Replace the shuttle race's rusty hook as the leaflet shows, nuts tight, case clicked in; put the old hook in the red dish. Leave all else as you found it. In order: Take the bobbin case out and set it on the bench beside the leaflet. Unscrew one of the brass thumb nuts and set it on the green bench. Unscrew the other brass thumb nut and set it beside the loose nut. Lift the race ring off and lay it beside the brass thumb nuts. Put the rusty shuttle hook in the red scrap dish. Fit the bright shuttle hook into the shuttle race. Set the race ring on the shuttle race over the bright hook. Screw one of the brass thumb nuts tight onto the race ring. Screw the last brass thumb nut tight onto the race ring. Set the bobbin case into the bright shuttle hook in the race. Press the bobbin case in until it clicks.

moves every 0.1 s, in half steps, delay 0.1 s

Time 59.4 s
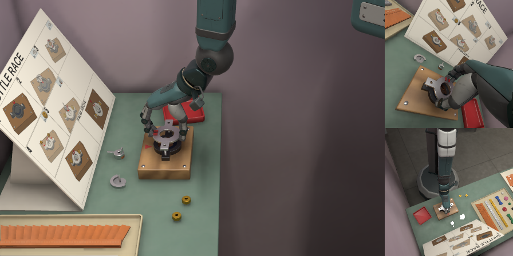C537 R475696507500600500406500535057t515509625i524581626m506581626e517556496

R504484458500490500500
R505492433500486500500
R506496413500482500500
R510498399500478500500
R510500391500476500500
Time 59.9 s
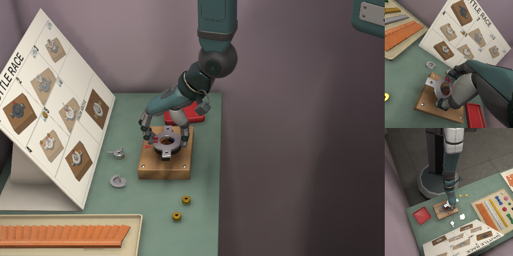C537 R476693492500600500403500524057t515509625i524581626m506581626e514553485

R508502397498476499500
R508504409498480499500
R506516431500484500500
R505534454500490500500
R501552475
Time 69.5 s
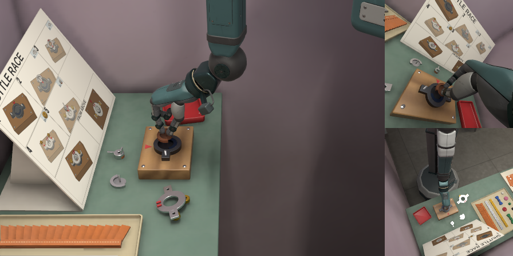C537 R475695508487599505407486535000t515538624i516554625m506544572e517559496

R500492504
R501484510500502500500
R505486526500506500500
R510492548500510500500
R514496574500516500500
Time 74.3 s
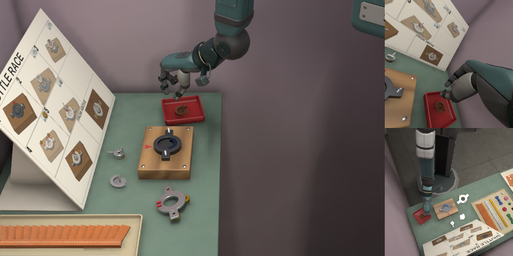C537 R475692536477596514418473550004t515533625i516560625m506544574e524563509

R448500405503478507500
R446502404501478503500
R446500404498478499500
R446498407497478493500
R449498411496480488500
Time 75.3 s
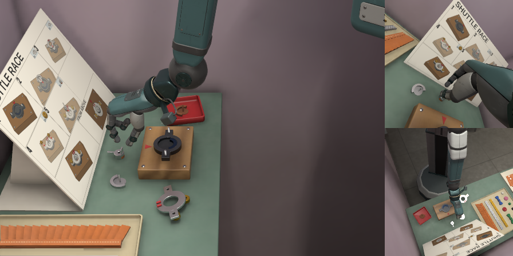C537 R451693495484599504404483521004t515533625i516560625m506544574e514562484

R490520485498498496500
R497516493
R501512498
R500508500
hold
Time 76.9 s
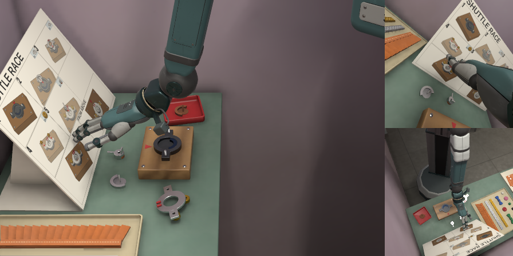C537 R450698492486599503403486520029t560602574i525639602m503651605e514566483

Rt494478513i491448527m500431519
Rt482464514i492421521m501401488
Rt469455503i497431509m502418459
Rt470462495i500460499m503459456
Rt480476494
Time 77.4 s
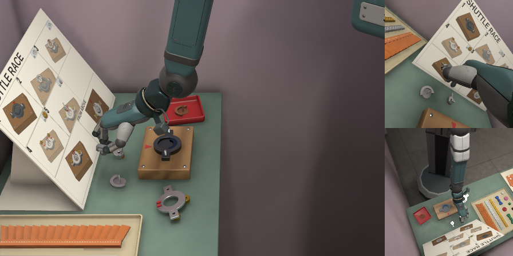C537 R450698492486599503403486520000t537563587i517559628m505547592e514566483

Rt491490496m500498492
Rt496497497i500497499m500500494
R503500499t497497498i500497499
R504504498501500503500i501495498
R507510492501498505500
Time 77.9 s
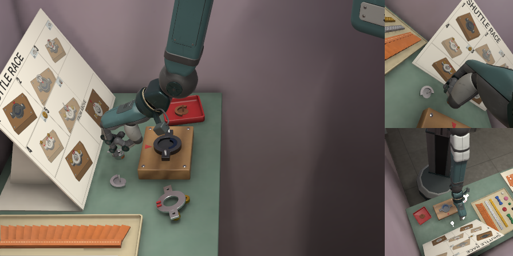C537 R450698492486599503403486520000t522545581i517551625m506544575e514566483

R513518487502498508500i500496499
R519524481503498514500i500499500
R525530478503496518500
R526532476503496518500
R522532478502496515500
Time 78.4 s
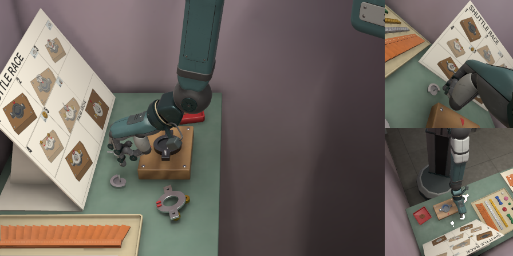C537 R454703488475597505405475517000t521544580i518546624m506544574e515575480

R515532483503498511500
R508534491500498507500
R502528497
R503520499
R498510499
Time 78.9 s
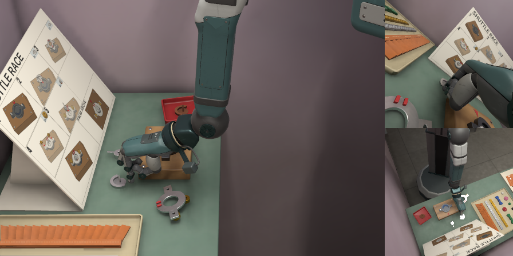C537 R456711485468595505407468515000t521544580i518546624m506544574e518584479

R493504496
R489500491500498500500
R488500488500496500500
R489500487
R491500488500498500500
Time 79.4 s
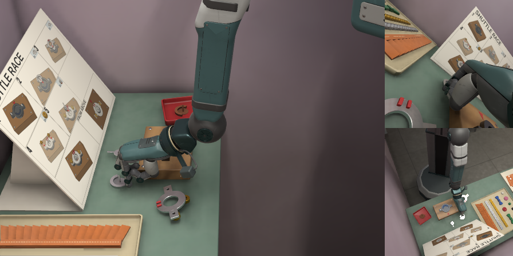C537 R454712483468595505406468513000t521544581i518546624m506544574e518586477

R492500490500498500500i499503501
R493500496
R497500498i499504501
hold
hold
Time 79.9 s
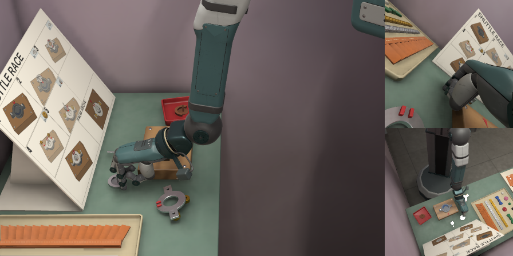C537 R453712481468595504406468512000t521544581i517547624m506544574e518586476

R504496500i499504501
R507490500
R506482501i499503501
R503474502i500502501
R501462503i500501500
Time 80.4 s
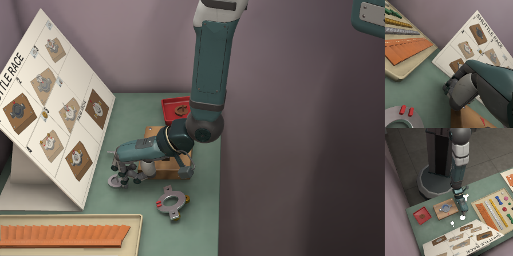C537 R454709481468595504406468512000t521544581i517548625m506544574e516582477

R496460507499500497500i500499500
R492470514498502492500
R488482521498504487500
R483488527497504482500
R481490531497506482500
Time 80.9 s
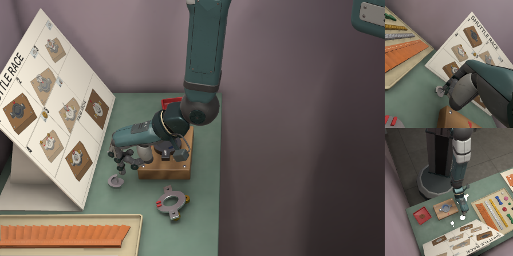C537 R452702484474597504405474515000t521544580i517548625m506544574e514572479

R482490529496504484500
R488494523498504487500
R492496514498502492500
R496496507
R498498503501500498500
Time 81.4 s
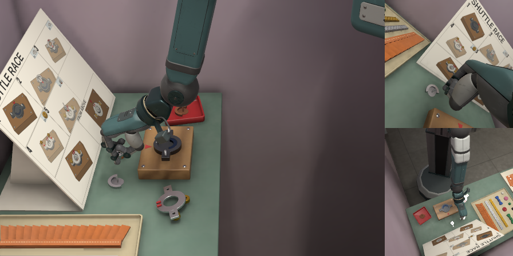C537 R449701490486599502403486518000t521544580i517548624m506544574e514569482

hold
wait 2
Rt500501502i499503501
Rt499498518i498517504
Rt497481538i497538504
Rt496458541i499548500
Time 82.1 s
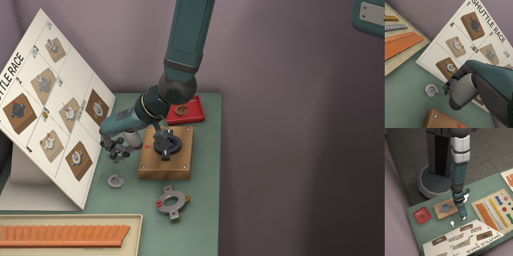C537 R449701490486599503403486518000t520544590i516557627m506544574e514569482

Rt496448525
Rt497460507
Rt499481499i500512497
Rt500493499
Rt500497499
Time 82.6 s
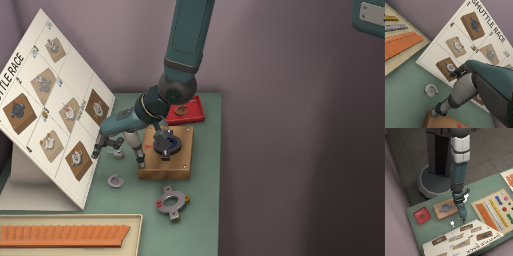C537 R449701490486599503403486518068t515490624i515602625m506544574e514569482

hold
hold
hold
Rt505503501i501503499m500500501
Rt534524502i503509496m499501516
Rt557554489i506524487m498526544
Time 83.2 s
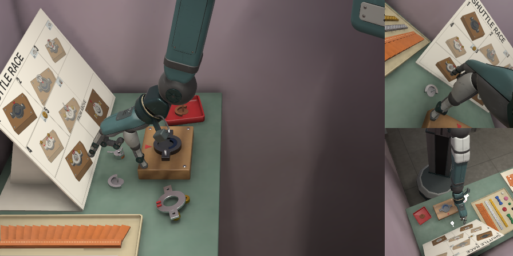C537 R449701490486599503403486518071t518489623i516607623m506544575e514569482

Rt554581469i509530480m497578545
Rt517589453i509527479m499600517
Rt488567461i506515486m500585484
Rt479537478
Rt492511492i499498502m501513489
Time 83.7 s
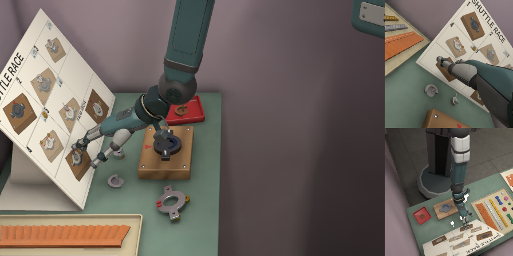C537 R449701490486599503403486518035t568594580i526641600m504645610e514569482

Rt495496505i493477519m500481512
Rt492480512i490445529m499432520
Rt480466512i493420522m501400489
Rt469457501i497429508m502418459
Rt471464492m504458451
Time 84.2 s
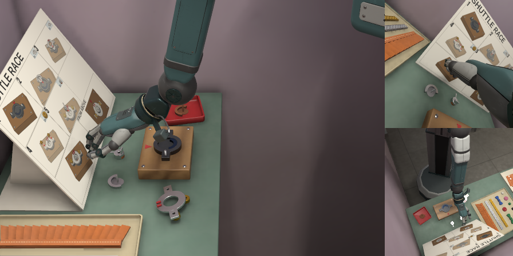C537 R449701490486599503403486518000t548577589i517578629m503566614e514569482

Rt480475494
Rt491489498
Rt496497498
Rt498498499i500497499
R504502498501500503500
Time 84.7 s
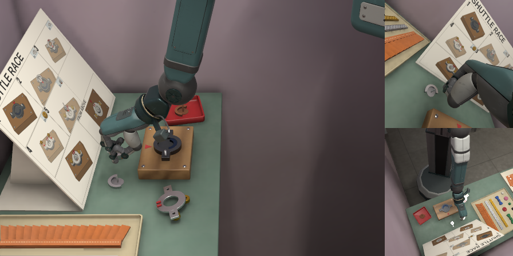C537 R449701490486599503403486518000t524546582i517550625m506544574e514569482

R507508492501500505500t498498499
R512514488501498510500t498499498i500499500
R517516484503498514500
R521522480503496518500
R521524477503496518500
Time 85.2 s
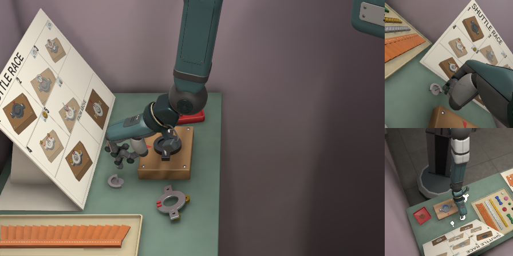C537 R452704487476597504404476516000t521544580i517547624m506544574e515574480

R517524480502496515500
R513524487501498510500
R507528492500500507500
R502526497
R501520498
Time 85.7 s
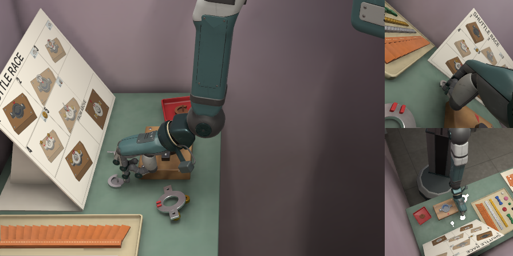C537 R454711484468594505407467514000t521544580i517547624m506544574e517584478

R498510499
R492504498500498500500
R488500493
R489500491
R491500492500498500500
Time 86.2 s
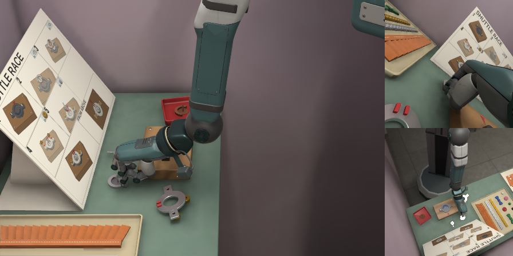C537 R452712483468594504406467513000t521544580i517547624m506544574e518586477

R494500494
hold
R498500499i500502501
R500498500
R504496500
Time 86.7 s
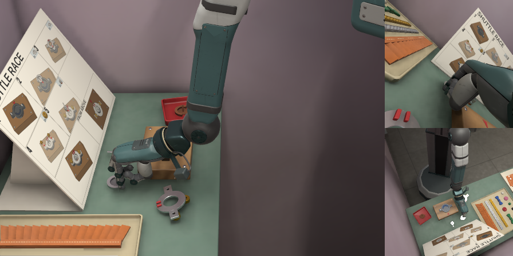C537 R452712482468594504406467513000t521544580i517548625m506544574e518586477

R507490500
R506484501i500499500
R502472501
R502462501
R497462505500500496500
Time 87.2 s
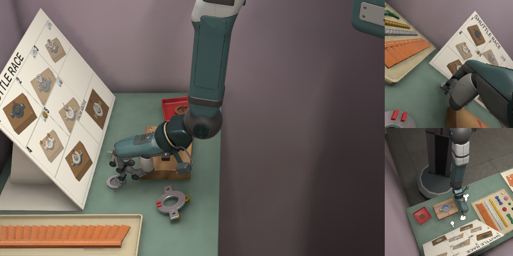C537 R453706482467594504406467513000t521544580i518547624m506544574e516580477

R492472514499502490500
R487480522497504486500
R482486529496506484500
R481490531497506482500
R482492529499504483500
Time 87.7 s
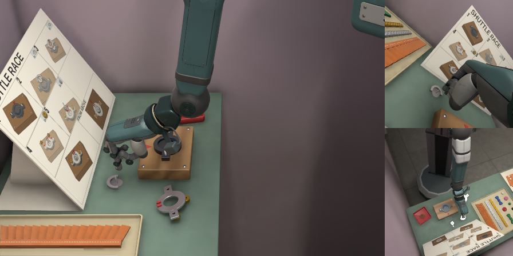C537 R450701488479598503404479517000t521544580i518547624m506544574e514572480

R488494523498504487500
R493496515498502492500
R498496508
R498498503
hold
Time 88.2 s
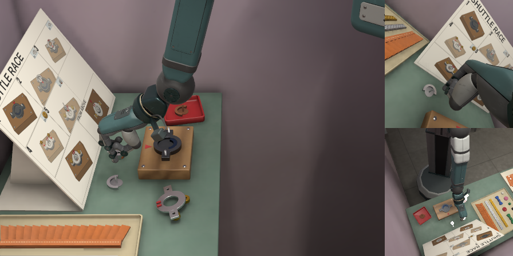C537 R448700491486599503403486519000t521544580i518547624m506544574e514570482

hold
R502500501500500500500
Rt500501502i499504501
Rt499498517i498512503
Rt497481538i497533504
Rt494458541i496552500
Rt495448526i499545498
Rt498460508
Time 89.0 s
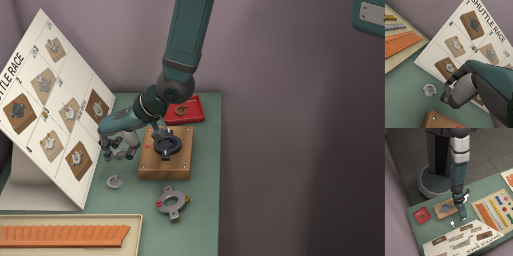C537 R448701491486599503403486519029t517519621i514583629m506544574e514570482

Rt500481500i501513497
Rt501493499i501509497
Rt500497499
hold
hold
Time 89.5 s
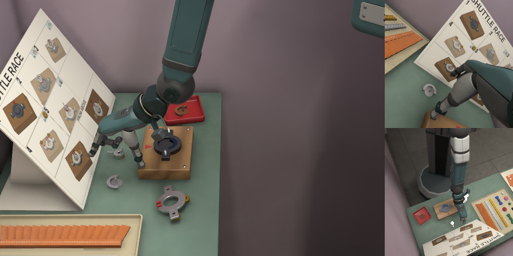C537 R448701491486599503403486519069t516489623i515601625m506544574e514570482

hold
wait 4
R499502497t500504501i500499500
R499504495t500517501i500489500
R499506495
R499506495500498500500t500513500
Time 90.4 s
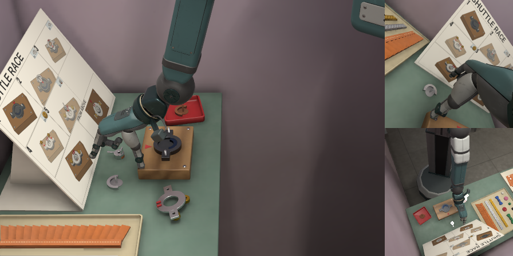C537 R448701490486599502403486518056t516497624i516593627m506544574e514571482

R500506493t499512500i499492499
R500508493t499514500i499488500
R500508493500498500500t500514500i500488500
R500508493t500511500i500488500
R498506492t500509500i500488500
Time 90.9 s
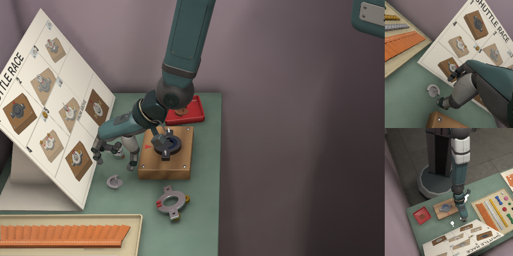C537 R448703489486599503402486517029t515517624i515578625m506544574e515573481

R498506492500498500500t500508500i500488500
R500506493t500509500i500488500
R500508496t500510500i500494500
R500508496t500503500i500495500
R500508496t500503500
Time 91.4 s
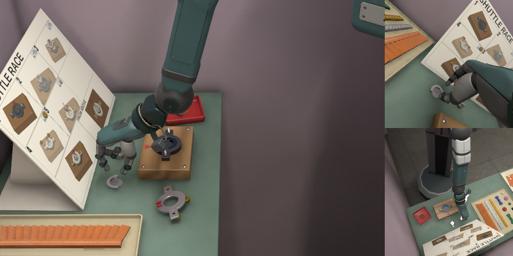C537 R448705487486599502402486516008t515530624i515563626m507544574e515575480

R498508496i500496499
R499508497500500500500m500500498
R501508498t500502499i500498499m499500500
R501510498i500499500m500500499
R500510500m500500499
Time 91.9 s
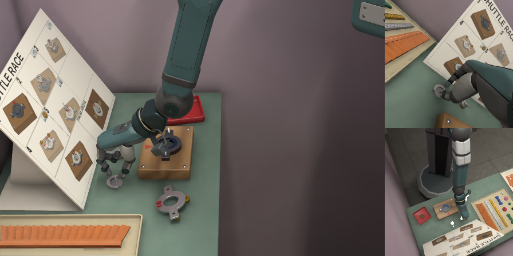C537 R447707486486599502402486516004t515532624i516559625m506544573e515577479

R500508500m500500498
R500508500
R500508500
hold
hold
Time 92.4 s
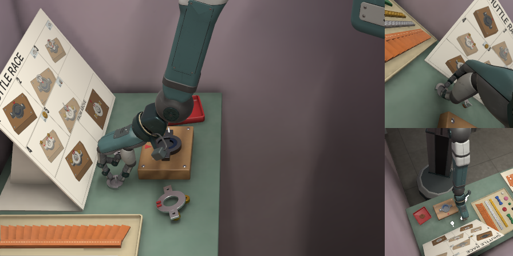C537 R447709486486599502402486516003t515533624i516558625m506544572e516580479

Rt500502501i500497501m500500503
hold
Rt500503501i501495500m500500502
Rt500505500i501494499
Rt500505500
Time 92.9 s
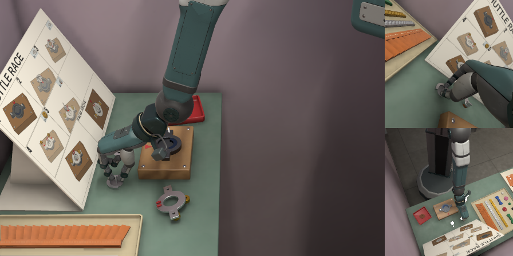C537 R447709486486599502402486516000t515536625i516554626m506544574e516580479

Rt500506500
Rt500502499m500500499
Rm500500498
hold
Rm500500498
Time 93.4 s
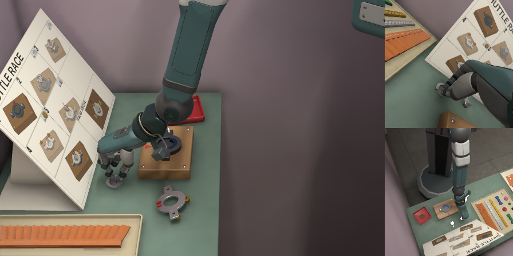C537 R447709486486599502402486516000t515537624i516553626m506544573e516580479

hold
R500496500
R500490500
R500482500
R500480500
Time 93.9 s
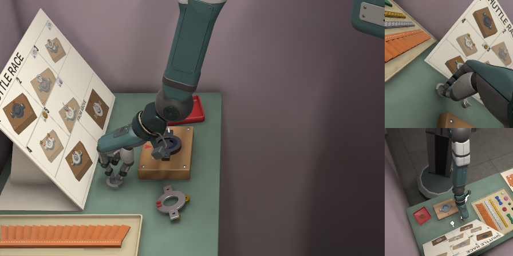C537 R447708486486599502402486516000t515537624i517553626m506544572e515578479

R500480500
R500484500
hold
hold
hold
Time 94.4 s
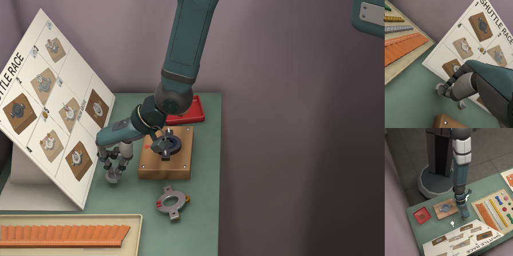C537 R447704486486599502402486516000t515537624i517553626m506544572e515574479

R500492500
R502482501
R502464501
R500450500
R505446503
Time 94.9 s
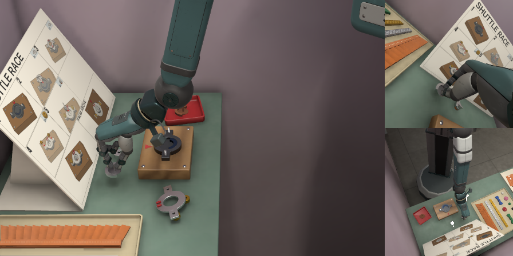C537 R447698486486599502402486516000t515537624i517553626m506544572e513567479

R513452510500502500500
R529468522500506500500
R545484534500508500500
R561494546500512500500
R571498557499516502500
